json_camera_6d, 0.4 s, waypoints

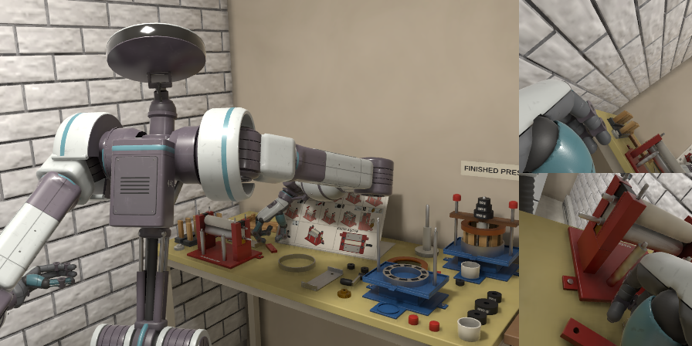R 40 262 1907, 1 98 19, -96 6 -27, 20, tips 24 29 133, 26 85 135, 9 54 92. L -584 313 1542, 96 -6 27, 28 22 -94, 60, tips 21 -18 153, 30 -98 155, 6 -98 155. Base. Camera 675, -5 -98 -20
{"right": {"position": [0.040, 0.262, 1.907], "rotation": [0.280, 0.180, -0.943, -0.960, 0.064, -0.273], "gripper": 0.020, "thumb": [0.024, 0.029, 0.133], "index": [0.026, 0.085, 0.135], "middle": [0.009, 0.054, 0.092]}, "left": {"position": [-0.584, 0.313, 1.542], "rotation": [0.003, -0.974, -0.225, 0.279, 0.217, -0.936], "gripper": 0.060, "thumb": [0.021, -0.018, 0.153], "index": [0.030, -0.098, 0.155], "middle": [0.006, -0.098, 0.155]}, "base": [0.000, 0.000, 0.000]}

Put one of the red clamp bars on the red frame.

{"right": {"position": [0.040, 0.267, 1.909], "rotation": [0.267, 0.181, -0.947, -0.964, 0.060, -0.260], "gripper": 0.020, "thumb": [0.024, 0.030, 0.133], "index": [0.026, 0.086, 0.135], "middle": [0.009, 0.054, 0.094]}, "left": {"position": [-0.584, 0.313, 1.542], "rotation": [0.003, -0.974, -0.225, 0.279, 0.216, -0.936], "gripper": 0.060, "thumb": [0.022, -0.018, 0.153], "index": [0.030, -0.098, 0.155], "middle": [0.006, -0.098, 0.154]}, "base": [0.000, 0.000, 0.000]}
